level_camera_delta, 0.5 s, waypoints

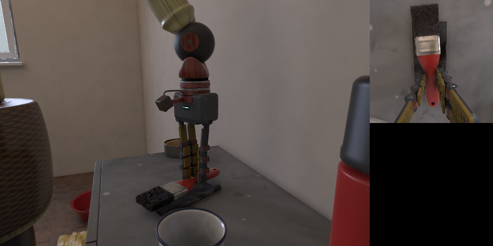R 20 227 524, 0 100 0, -66 0 75, 25. Camera 272, -1 21 98, 100 3 0

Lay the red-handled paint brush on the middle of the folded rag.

R500509501500505500475
